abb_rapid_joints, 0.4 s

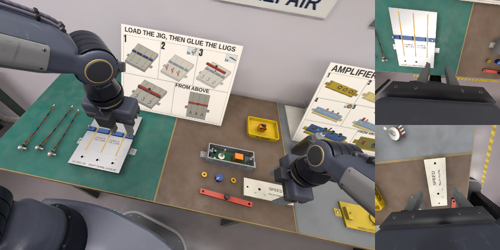R joints 46 31 36 105 -48 54 -86, 427 -344 60, 0 0 -100, -98 -22 0, 76. L joints -43 16 -22 118 -16 55 43, 351 122 163, 0 0 -100, 22 -98 0, 37. Torso joints 537. Base. Camera 178 -111 575, 54 16 -83, 40 -91 8
T_ROB_R: MoveAbsJ [45.6,31.2,36.1,105.4,-48.0,53.9,-85.9], vmax, fine, tool0;
T_ROB_R: g_MoveTo 75.7;
T_ROB_L: MoveAbsJ [-42.7,15.9,-22.3,118.3,-15.5,55.0,43.3], vmax, fine, tool0;
T_ROB_L: g_MoveTo 36.7;
Set_torso [536.9];
Set_base [0.0,0.0,0.0];

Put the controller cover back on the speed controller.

T_ROB_R: MoveAbsJ [45.2,33.1,34.6,105.7,-49.9,51.9,-84.8], vmax, fine, tool0;
T_ROB_L: MoveAbsJ [-42.8,16.0,-22.3,118.2,-15.6,55.1,43.5], vmax, fine, tool0;
Set_base [0.0,0.1,0.0];
